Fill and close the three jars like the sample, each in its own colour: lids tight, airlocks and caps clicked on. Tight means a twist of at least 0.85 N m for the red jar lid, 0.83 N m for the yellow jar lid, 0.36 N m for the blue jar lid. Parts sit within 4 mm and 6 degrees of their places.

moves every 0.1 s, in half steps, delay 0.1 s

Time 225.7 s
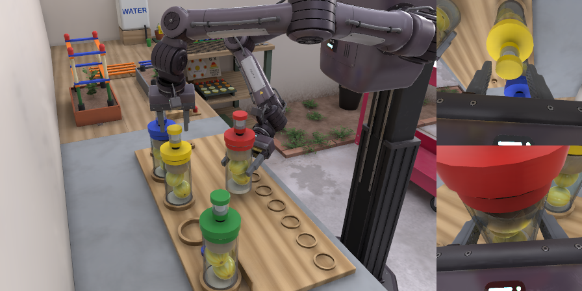C530 R511652480442538427422500562077e520590592 L470620479497597526401500489051e548541449

L530488451475500497500
L544512428459500496500e504476507
L549540413442500493500
L550560408432500491500
L544574417429500491500
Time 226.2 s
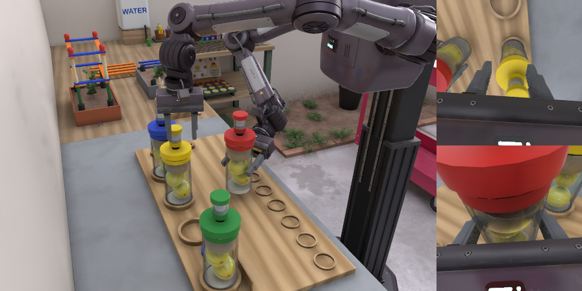C530 R511652480442538427422500562077e520590592 L477621463500600495401500489051e549535450

L540582424436500493500
L537588435456500496500
L538590442479500498500
L536590448
L531586452
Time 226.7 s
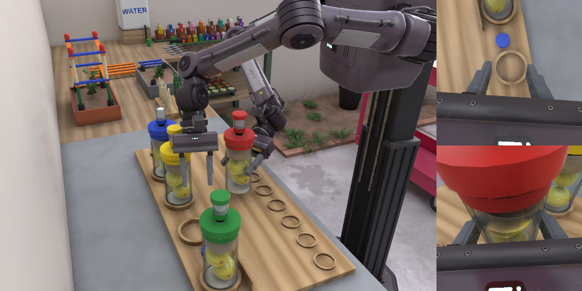C530 R511652481442538427422500562077e520590592 L487644444506587451401500489051e545546457

L526566466500500500500
L517542480
L507518493
hold
hold
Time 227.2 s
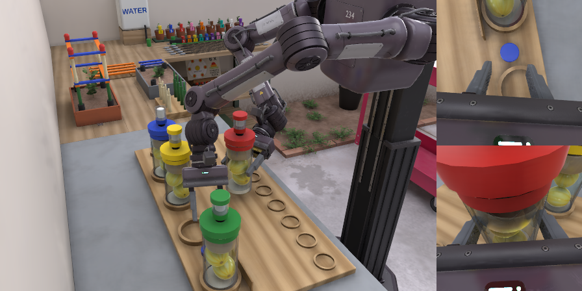C530 R511652480442538427422500562077e520590592 L492660435506587450401500489051e545555452

hold
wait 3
L501496501
hold
hold
L503498500
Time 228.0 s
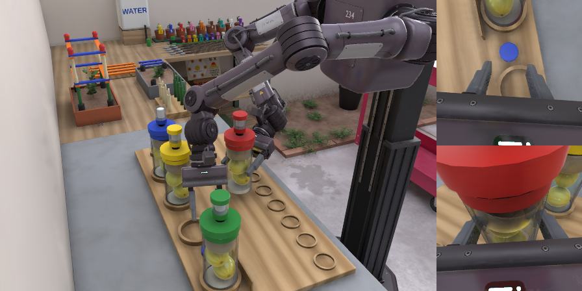C530 R511652480442538427422500562077e520590592 L492660435506587451401500489051e545555452

hold
L506510492
L507534479e501544493
L509554466e506568486
L509564460e510574490
L507558465e511564497
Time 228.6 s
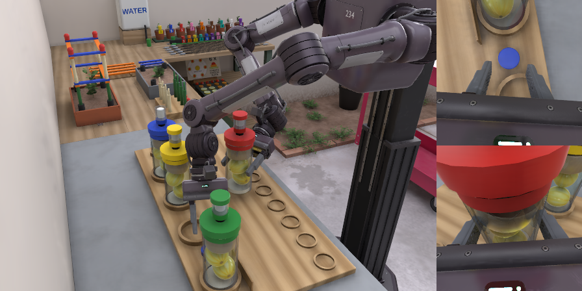C530 R511652480442538427422500562077e520590592 L493669430506587451401500488051e546562449

L509542475e508554500
L507522487e506536503
hold
L503498500
hold
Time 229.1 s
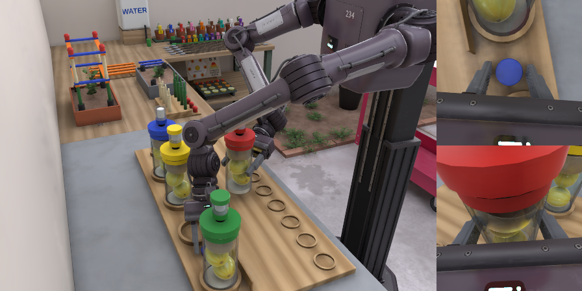C530 R511652480442538427422500562077e520590592 L493677425506587451401500489051e548573448

L504498501500500500475
hold
hold
hold
hold
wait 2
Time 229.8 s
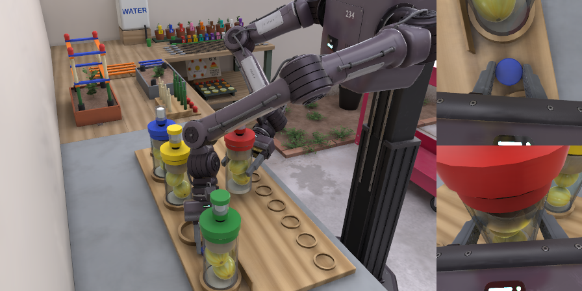C530 R511652480442538427422500562077e520590592 L493677425506587451401500489039e548573448

hold
L503468503500502500500
L501436507500508500500
L494408517500520500500
L489392528500532500500
L483384542500542500500
